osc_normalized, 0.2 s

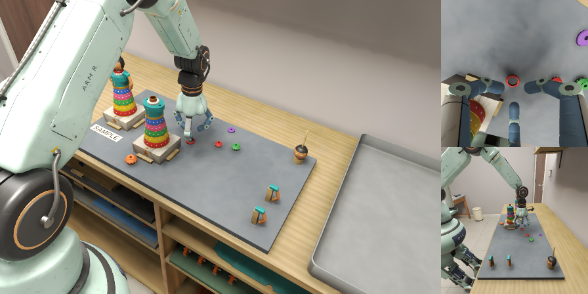R 514 80 59, 0 0 -100, -10 -99 0, 36, tips 0 -27 132, 23 13 132, -23 13 132. Base. Camera -107 -354 678, 66 35 -67, 52 -85 7

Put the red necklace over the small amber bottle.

[0.000, -0.001, -0.026, 0.000, 0.000, 0.000, 0.49, 0.000, 0.000, 0.000, 0.000, 0.000, 0.000, 0.000, 0.000, 0.000, 0.000, 0.000, 0.000]
